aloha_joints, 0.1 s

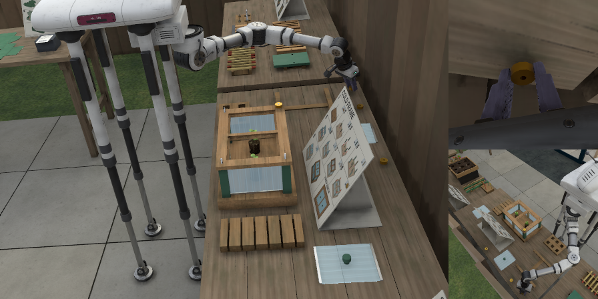R joints -48 86 95 75 111 73 118, 909 144 31, 31 17 -94, -51 86 -1, 25. Torso joints 608. Base. Camera 519 -1766 1058, -9 82 -56, 99 3 -11
[-0.831, 1.500, 1.661, 1.311, 1.929, 1.279, 2.051, 0.23, 0.608, 0.000, 0.000, 0.000]

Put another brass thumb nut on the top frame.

[-0.806, 1.529, 1.651, 1.331, 1.928, 1.348, 1.897, 0.01, 0.608, 0.000, 0.000, 0.000]
